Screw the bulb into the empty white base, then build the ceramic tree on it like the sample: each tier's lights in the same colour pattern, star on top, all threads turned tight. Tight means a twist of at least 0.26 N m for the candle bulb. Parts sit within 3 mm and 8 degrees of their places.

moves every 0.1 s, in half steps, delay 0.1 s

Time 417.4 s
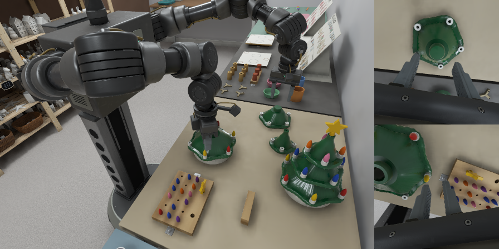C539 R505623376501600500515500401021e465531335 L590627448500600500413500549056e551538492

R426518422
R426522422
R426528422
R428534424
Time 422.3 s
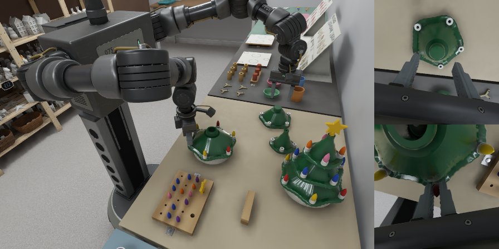C539 R492639401500600500515500401011e476542349 L590627448500600500413500549056e551538492

hold
R500500500500502500510 L500502500
L500516500
R500496500500500500500 L498532502
R500480500 L498552502
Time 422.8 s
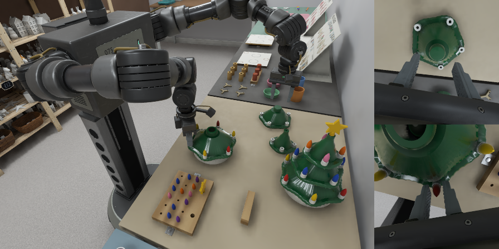C539 R492639401500600500514500401021e476542349 L590629448500600500413500549056e551539492

R500460496 L498562502
R494438482500494500500 L500554502
R487430460500486500500 L500536500
R476456430500478500500 L498516498
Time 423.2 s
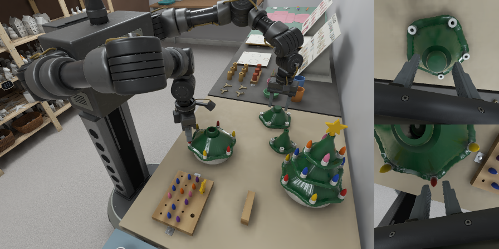C539 R491630398500600500517500401021e474536347 L590640448500600500413500549056e552546491

R470492407500470500500e442486423 L498506498
R468524399500466502500e444510421
R472540401500466502500e446526423
R472552407500470500500e448538429
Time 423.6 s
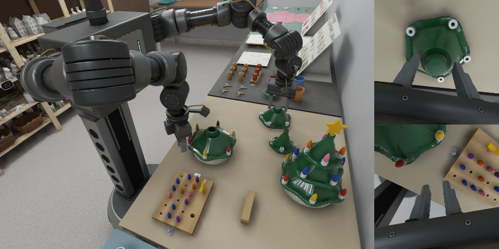C539 R485631378500600500540500408021e461534329 L590641448500600500413500549056e552547491

R474562417500472500500
R481572438500480500500
R487576462500488500500
R496564484500494500500
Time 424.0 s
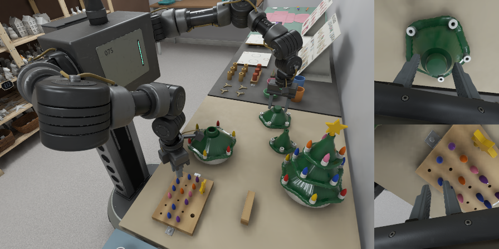C539 R481643365500600501552501415021e454542320 L590641448500600500413500549056e552548491

R500544496
R500522502
R498508502
hold
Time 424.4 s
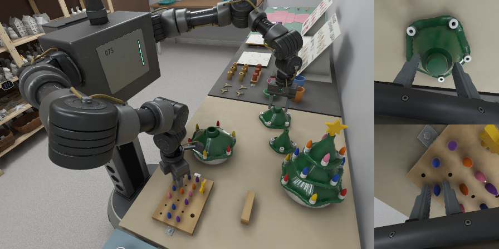C539 R481651364500600501554501416021e454550318 L590642448500600500413500549056e552548491

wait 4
L500500500
hold
L500502500
hold
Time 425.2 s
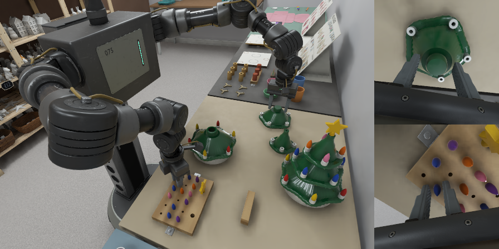C539 R481651364500600501554501416021e454550318 L590642448500600500413500549056e552548491

hold
L500498500500500500460
L500498500500500500460
L500500500500500500460
L500500500500500500460
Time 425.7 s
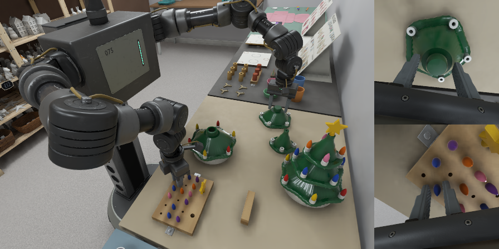C539 R481651364500600501554501416021e454550318 L590642448500600500413500549050e552548491

L498500500500500500464
hold
L498488500
L496470498
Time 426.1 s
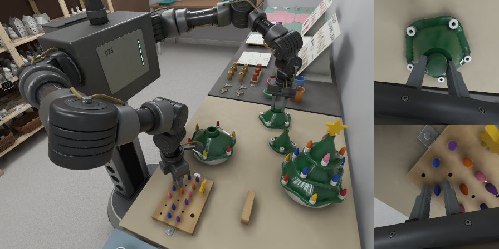C539 R481651364500600501554501416021e454550318 L590642448500600500413500549033e552548491

L482446488500502500500
L455428475500504500500
L433426461500506500500
L419434454500508500500
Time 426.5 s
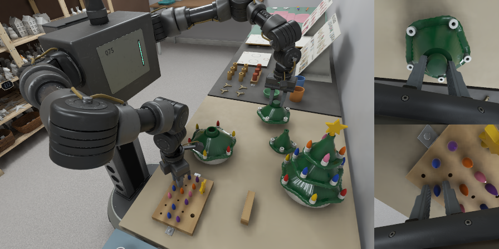C539 R481651364500600501554501416021e454550318 L584631445500600500414500550033e551541492

L411444450500510500500
L411450448500510502500
L409456448500508502500
L405460444500508502500e479456462
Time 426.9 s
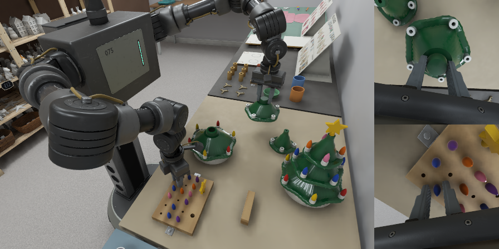C539 R481651364500600501554501416021e454550318 L567620435500600500417500556033e549533491

L405464444500510500500e473448457
L403466444500510500500e473456453
L403470446500510500500e477470450
L405472446500510502500e477478446
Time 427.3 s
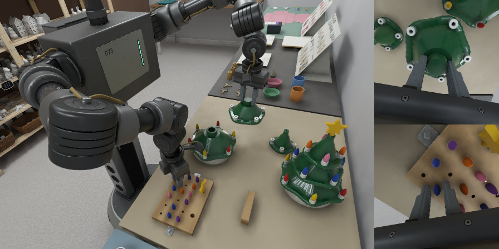C539 R481651364500600501554501416021e454550318 L547613423500600500421500561033e544524483

L405476444500510502500e473480443
L401480444500510500500
L403486444500510500500
L409492448500510500500
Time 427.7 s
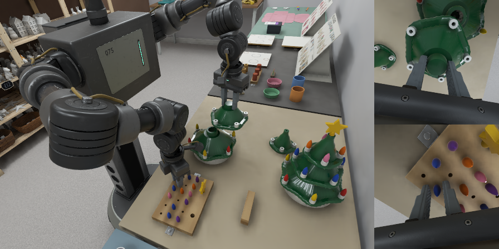C539 R481651364500600501554501416021e454550318 L527609412500600501425500567033e539520471

L427502458
L451512473498504500500
L476514487
L490508496500502502500
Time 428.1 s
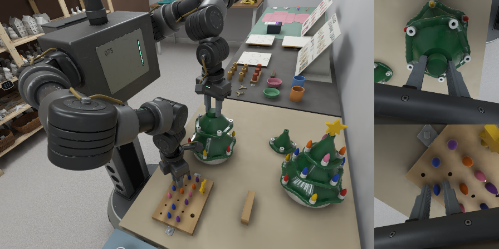C539 R481651364500600501554501416021e454550318 L514610404501600500428500570033e534520459

hold
L500498500500500500500
hold
L502504502
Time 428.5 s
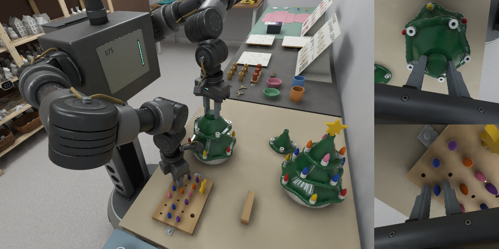C539 R481651364500600501554501416021e454550318 L513611404500600500429500570033e533521458

R500500500 L502514502
L502522502
L500526500
L500522500
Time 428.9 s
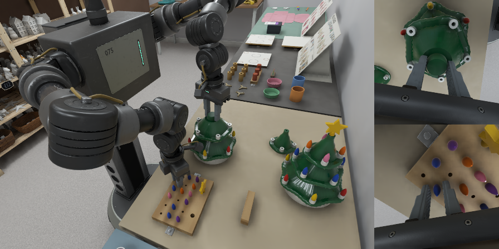C539 R481651364500600501554501416021e454550318 L514614404500600500429500570033e534523458

L500518500
L500512500
hold
hold
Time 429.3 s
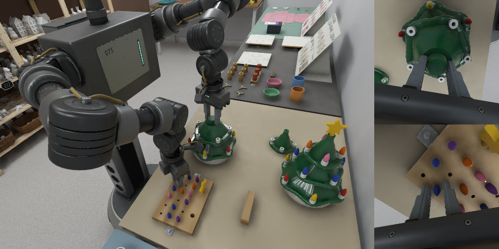C539 R481651364500600501554501416021e454550318 L514617404500600500429500570033e535526457

hold
R500500500500500500488 L500502500500500500521
hold
hold
hold
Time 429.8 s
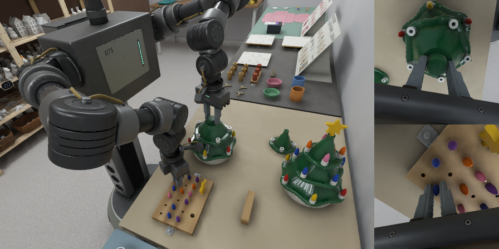C539 R481651364500600501554501416011e454550318 L514617404500600500429500570040e535526457

hold
R500500500500500500497
R500488500 L500488502
R500470502 L502466502
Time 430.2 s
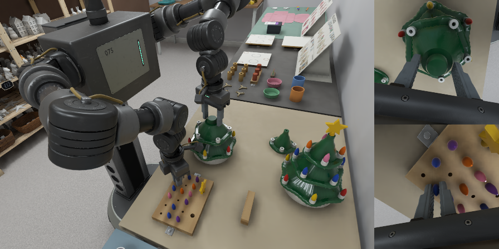C539 R481650364500600501554501416011e454550318 L514617404500600500429500570054e535525457

R508446514 L524454507500498500500
R519426534 L562456519500496500500
R533416553e529430545 L595472530500494500495
R543420567498500500500 L611492534500494500500
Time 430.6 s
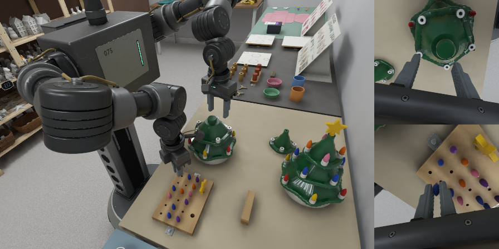C539 R483639368500600501554501416011e455543320 L522609406500600500427500569054e535521462

R548428573 L617508533500492500491
R548432577 L617514533500492500500
R546440577 L613518532500492500496e519514532
R546448575 L611522532500494498500e514516522
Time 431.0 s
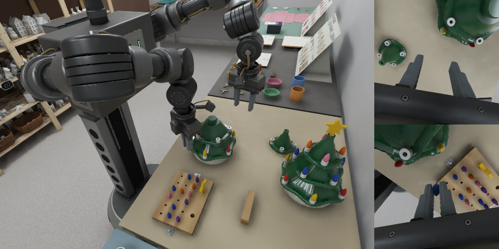C539 R493624383500600500554500416011e463531333 L545611413499600500424499565041e540523471

R539464563 L611526532500494498500e512520514
R529482545 L611530532500492498500
R517496526 L607534530500492498500
L599538526500494498500
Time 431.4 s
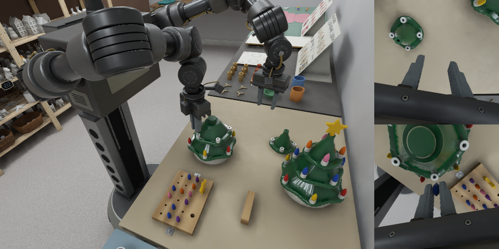C539 R500618395500600500554500416011e469526345 L568616420500600500421500561041e543527474

L580536520500496498497
L552532513500496498497
L526522507500498498497
L510510504
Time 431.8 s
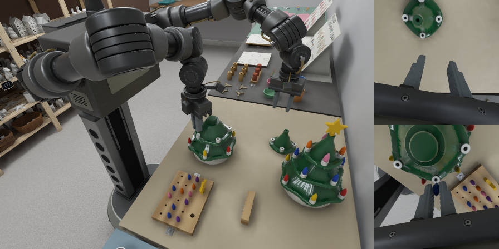C539 R500618395500600500554500416011e470526347 L582623424500600500419500558038e545534471

hold
R500500500
hold
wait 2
R500510502
